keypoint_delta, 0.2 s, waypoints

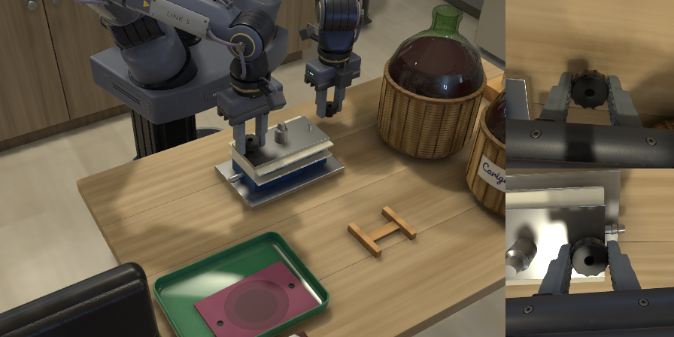R -6 732 936, 0 100 -1, -82 -1 -57, 34. L 163 794 1134, 0 100 0, 85 0 53, 34. Camera 835, 0 65 76, 100 0 0

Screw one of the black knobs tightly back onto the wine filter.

R502502499497500458503500546 L500432500492500494509501505
